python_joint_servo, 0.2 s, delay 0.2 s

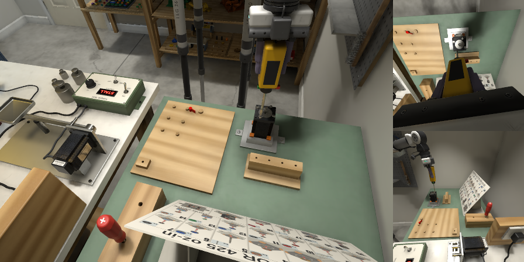R joints -91 104 72 107 76 94 150, 643 266 283, 16 4 -99, -18 98 1, 42. Torso joints 638. Base. Camera 1103 255 612, -58 -23 -78, -29 96 -7
arm.servo_j([-1.590, 1.814, 1.262, 1.871, 1.333, 1.641, 2.620])
arm.gripper.move(0.042)
torso.move(0.638)
base.move(0.000, 0.000, 0.000)

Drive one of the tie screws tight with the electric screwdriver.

arm.servo_j([-1.592, 1.807, 1.270, 1.878, 1.342, 1.633, 2.617])
arm.gripper.move(0.032)
